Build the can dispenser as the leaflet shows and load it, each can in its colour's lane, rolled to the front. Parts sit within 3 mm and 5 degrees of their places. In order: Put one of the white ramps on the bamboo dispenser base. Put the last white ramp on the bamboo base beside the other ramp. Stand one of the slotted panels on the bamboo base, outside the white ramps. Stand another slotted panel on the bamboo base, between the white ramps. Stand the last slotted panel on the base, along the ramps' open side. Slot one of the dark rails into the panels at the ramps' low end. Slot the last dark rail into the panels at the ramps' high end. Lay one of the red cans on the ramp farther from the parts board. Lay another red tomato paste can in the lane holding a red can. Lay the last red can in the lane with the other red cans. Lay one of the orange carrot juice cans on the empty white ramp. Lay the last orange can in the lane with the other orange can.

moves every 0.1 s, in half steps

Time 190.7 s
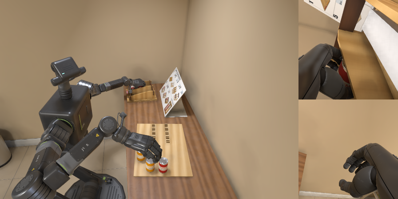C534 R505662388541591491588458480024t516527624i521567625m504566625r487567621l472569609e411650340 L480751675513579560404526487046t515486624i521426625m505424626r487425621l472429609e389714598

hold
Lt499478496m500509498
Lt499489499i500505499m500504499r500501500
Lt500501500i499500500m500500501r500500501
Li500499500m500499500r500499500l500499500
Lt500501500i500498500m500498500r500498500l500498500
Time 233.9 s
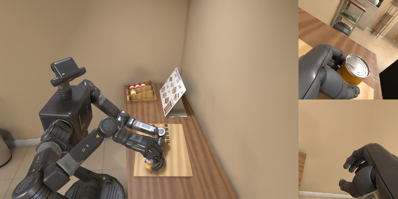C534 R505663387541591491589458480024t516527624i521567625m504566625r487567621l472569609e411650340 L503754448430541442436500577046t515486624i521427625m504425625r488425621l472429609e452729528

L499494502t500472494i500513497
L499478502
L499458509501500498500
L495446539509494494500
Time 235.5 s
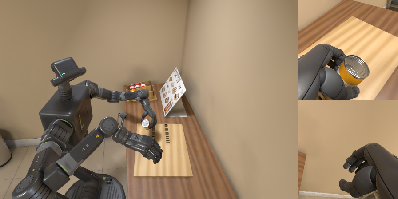C534 R505663387541591491589458480024t516527624i521567625m504566625r487567621l472569609e411650340 L497732517473589463411491545046t514486624i521427625m504424626r487424621l472429609e430720584

L484476619526482483500
L484480619526482483500
L486482620525482485500e429446560
L487484623525482485500e426444553
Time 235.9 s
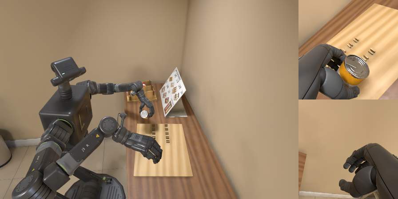C534 R505662387541591491588458480024t516527624i521567625m504566625r487567621l472569609e411650340 L494729541486596476406495532046t514486624i521427625m504424626r487424621l472429609e417710597

L487486623524482487500e425446546
L485488622524482487500e424452536
L487490618522482487500e429474520
L489492619522482487500e434500505
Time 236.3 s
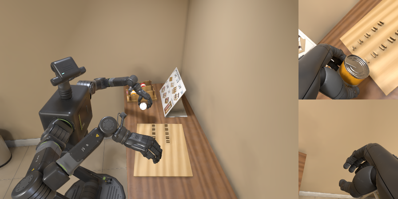C534 R505662387541591491588458480024t516527624i521567625m504566625r487567621l472569609e411650340 L492727565498600491402500520046t515486624i521427625m504424626r487424621l472429609e403701604

L488494621522482487500
L488496621519482488500
L487500623519482488500
L488502621518482490500
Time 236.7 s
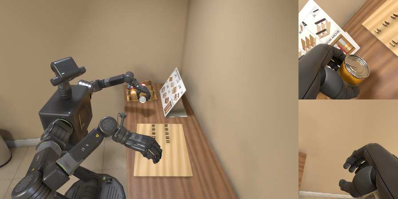C534 R505662387541591491588458480024t516527624i521567625m504566625r487567621l472569609e411650340 L490727589507600504401506509046t515486624i521427625m504424626r487424621l472429609e392706602

L488502621518482490500
L489504622515482490500
L488506621515482490500
L489504622516480489500
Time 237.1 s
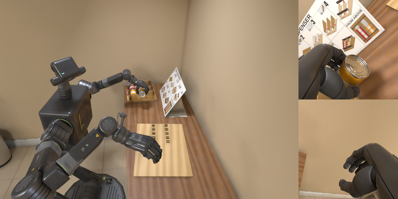C534 R505662387541591491588458480024t516527624i521567625m504566625r487567621l472569609e411650340 L487728614512598515401513498046t515486624i521427625m504424626r487424621l472429609e386710599

L488504621516480489500
L489504619516482489500
L490504618515482490500
L492504610515484490500e501498503
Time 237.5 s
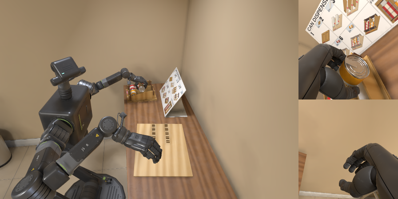C534 R505662388541591491588458480024t516527624i521567625m504566625r487567621l472569609e411650340 L485729638517595526403521487046t515486624i521427625m504424626r487424621l472429609e385712598

L492504598514484492500e502496504
L494510569510490495500
L498514538508494495500
L501512514
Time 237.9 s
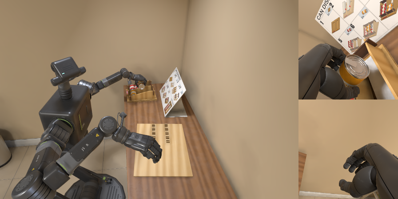C534 R505662388541591491588458480024t516527624i521567625m504566625r487567621l472569609e411650340 L484732651519593533405525482046t515486624i521427625m504424626r487424621l472429609e385712598

hold
hold
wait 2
L502498497
L504498493
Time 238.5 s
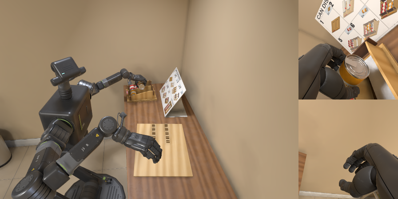C534 R505662388541591491588458480024t516527624i521567625m504566625r487567621l472569609e411650340 L484732651519592534405526482046t515486624i521427625m504424626r487424621l472429609e385712598

L502496492
hold
hold
hold
L503512499498498499500
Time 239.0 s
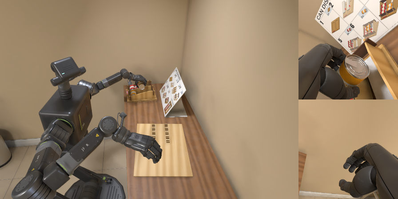C534 R505662388541591491588458480024t516527624i521567625m504566625r487567621l472569609e411650340 L484732650519592534405526482046t515486624i521427625m504424626r487424621l472429609e385712598

L504528500
L503532502
L500526504500498500500
L499520502502498501500
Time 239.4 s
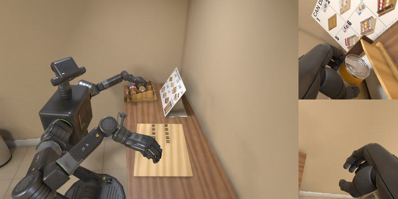C534 R505662388541591491588458480024t516527624i521567625m504566625r487567621l472569609e411650340 L485738651519593533405526481046t515486624i521427625m504424626r487424621l472429609e385714597

L501520498504500500500
L501522494512500503500
L502528489519500504500
L502530489521500504500
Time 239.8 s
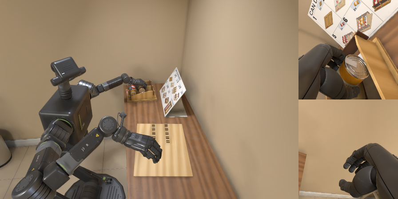C534 R505662388541591491588458480024t516527624i521567625m504566625r487567621l472569609e411650340 L484743650517590539405526482046t515486624i521427625m504424626r487424621l472429609e385717595

L503532490520500502500
L501534494513500501500
L503530495509500501500
L501522498
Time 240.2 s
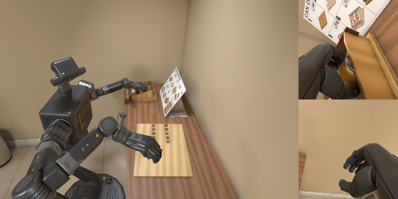C534 R505662388541591491588458480024t516527624i521567625m504566625r487567621l472569609e411650340 L485750650516586548405526485046t515486624i521427625m504424626r487424621l472429609e384721591

L501510498
hold
L501498498
hold
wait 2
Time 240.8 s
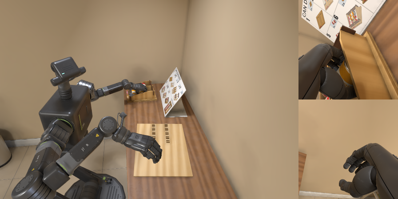C534 R505662388541591491588458480024t516527624i521567625m504566625r487567621l472569609e411650340 L485752650516586549405526485046t515486624i521427625m504424626r487424621l472429609e384722591

Lt501486498i499506499m500504499r500502500
Lt500499500i500501500m500501500r500501500
Lt500501500i500499500m500499500r500499500l500499500
Lt499501500i500499500m500498500r500498500l500498500
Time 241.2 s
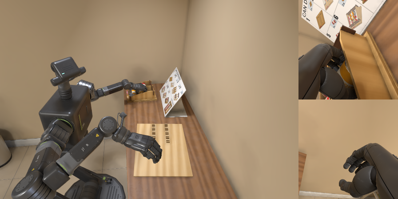C534 R505662388541591491588458480024t516527624i521567625m504566625r487567621l472569609e411650340 L485751650516586549405526485050t516489624i521425625m504423626r487424621l472429609e384722591

L501498498t499501500i500498500m500497500r500497500l500497500
Lt499501500i500497500m500497500r500496500l500496500
Lt500505500i500490500m500493500r500492500l500489500
Li500491500l501489500
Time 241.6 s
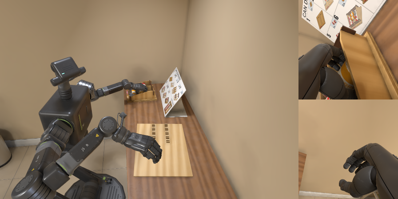C534 R505662387541591491588458480024t516527624i521567625m504566625r487567621l472569609e411650340 L485751650516586549405526485059t515492625i521418625m504418626r487417621l472420610e384722591

Lt500501500i500494500
Li500499500l501496500
L498488499t500497500l500497500
L497470498
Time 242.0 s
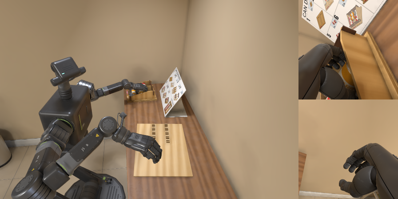C534 R505662388541591491588458480024t516527624i521567625m504566625r487567621l472569609e411650340 L485750650516586549405526485062t515492625i521415625m504415626r487415621l473413610e384722591

L497448498
L497436498
L491428499499500502500t500506500i500494500m500494500r500494500l500496499
L481426500t500511500i500489500m500489500r500489500l500491497
